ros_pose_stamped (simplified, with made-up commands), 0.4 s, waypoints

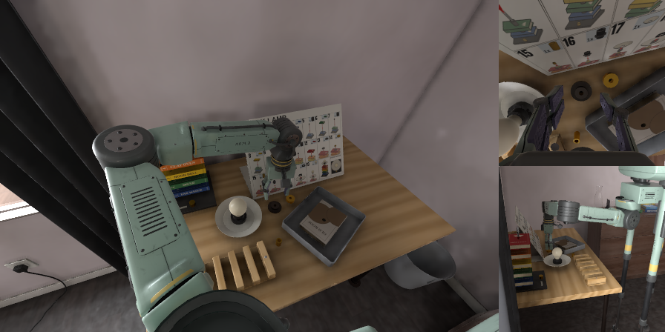R 607 -261 77, 0 0 -100, -25 -97 0, 62. Base. Head -20 44. Camera 233 -28 622, 68 -24 -70, -33 -94 0
pose: {position: {x: 0.6074, y: -0.2613, z: 0.0773}, orientation: {x: -0.992, y: 0.128, z: 0.001, w: 0.002}}
gripper: {position: 0.0617}
base: {forward: 0.0000, left: 0.0000, turn_left: 0.000}
head: {pan: -0.340, tilt: 0.769}

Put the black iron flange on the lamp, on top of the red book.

pose: {position: {x: 0.6055, y: -0.2602, z: 0.0721}, orientation: {x: -0.992, y: 0.129, z: 0.000, w: 0.001}}
gripper: {position: 0.0622}
base: {forward: -0.0002, left: -0.0001, turn_left: 0.000}
head: {pan: -0.340, tilt: 0.768}
